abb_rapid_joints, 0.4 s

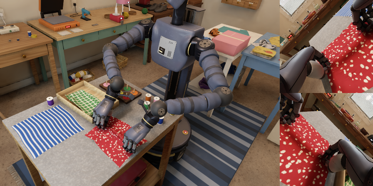R joints 77 2 -89 62 40 -56 60, 684 88 793, 14 3 -99, 96 24 14, 0, tips 16 45 121, 21 59 125, 4 58 124, -13 54 122, -27 57 110. L joints 68 49 -74 84 54 -46 32, 678 268 794, 13 -3 -99, -97 19 -13, 0, tips 16 -43 122, 21 -56 125, 4 -56 125, -12 -51 122, -28 -53 110. Torso joints 571. Base. Camera 1101 669 1525, -61 -53 -59, -69 72 7
T_ROB_R: MoveAbsJ [77.0,2.1,-88.8,62.2,40.1,-56.5,59.7], vmax, fine, tool0;
T_ROB_R: g_MoveTo 0.0;
T_ROB_R: Set_thumb [16.1,44.5,120.6];
T_ROB_R: Set_index [21.2,58.7,124.7];
T_ROB_R: Set_middle [4.2,58.2,124.4];
T_ROB_R: Set_ring [-12.7,54.1,121.9];
T_ROB_R: Set_little [-27.0,56.6,109.6];
T_ROB_L: MoveAbsJ [67.6,49.0,-74.4,83.9,54.2,-46.5,31.8], vmax, fine, tool0;
T_ROB_L: g_MoveTo 0.0;
T_ROB_L: Set_thumb [16.3,-42.6,122.2];
T_ROB_L: Set_index [20.9,-56.2,125.1];
T_ROB_L: Set_middle [3.8,-56.1,124.9];
T_ROB_L: Set_ring [-12.4,-51.2,121.6];
T_ROB_L: Set_little [-27.6,-53.0,109.6];
Set_torso [571.4];
Set_base [0.0,0.0,0.0];

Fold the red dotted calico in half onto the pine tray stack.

T_ROB_R: MoveAbsJ [78.2,2.2,-87.8,63.0,41.3,-58.1,58.7], vmax, fine, tool0;
T_ROB_R: Set_thumb [17.1,56.5,115.7];
T_ROB_R: Set_index [20.5,47.7,120.7];
T_ROB_R: Set_middle [4.4,53.4,122.4];
T_ROB_R: Set_ring [-12.7,54.0,121.9];
T_ROB_R: Set_little [-27.0,55.6,109.6];
T_ROB_L: MoveAbsJ [68.9,49.5,-73.7,84.7,55.5,-48.5,31.2], vmax, fine, tool0;
T_ROB_L: Set_thumb [17.4,-58.3,115.1];
T_ROB_L: Set_index [19.9,-44.2,120.1];
T_ROB_L: Set_middle [4.2,-50.7,122.7];
